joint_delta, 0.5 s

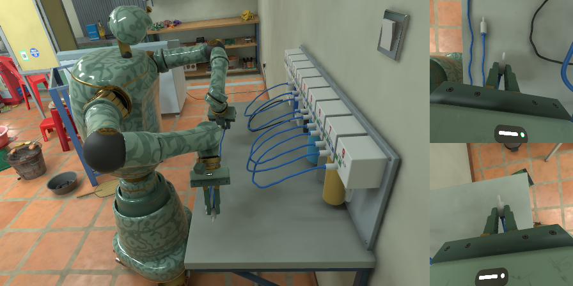R joints 125 68 -131 125 -150 114 -75, 418 -428 85, 3 -50 -87, -100 -7 1, 14. L joints 110 6 -111 102 -132 122 -49, 438 76 79, 9 49 -87, 98 -20 0, 14. Torso joints 236. Base. Camera 521 -985 664, -11 84 -53, 99 7 -11

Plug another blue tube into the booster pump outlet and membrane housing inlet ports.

R574399558516568503359486 L608592511624498473335486 T501 B500500500
